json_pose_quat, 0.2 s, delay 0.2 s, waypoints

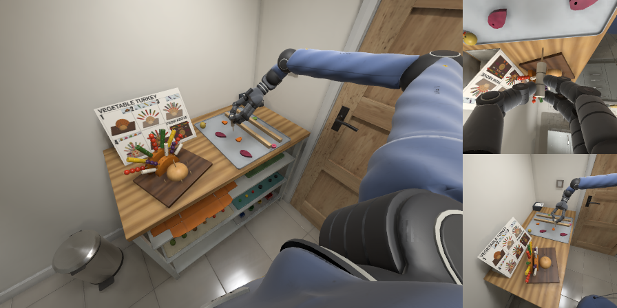R 756 -438 208, 13 76 -63, -99 14 -4, 9, tips 0 -17 176, 15 15 178, -15 14 178. Base. Camera 126 -52 665, 62 -37 -69, -51 -86 0
{"arm": {"position": [0.756, -0.438, 0.208], "rotation": [0.333, -0.600, 0.676, 0.269], "gripper": 0.009, "thumb": [0.000, -0.017, 0.176], "index": [0.015, 0.015, 0.178], "middle": [-0.015, 0.014, 0.178]}, "base": [0.000, 0.000, 0.000]}

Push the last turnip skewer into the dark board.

{"arm": {"position": [0.746, -0.339, 0.208], "rotation": [0.329, -0.611, 0.671, 0.259], "gripper": 0.000, "thumb": [0.000, 0.003, 0.167], "index": [0.015, -0.001, 0.171], "middle": [-0.015, 0.000, 0.171]}}
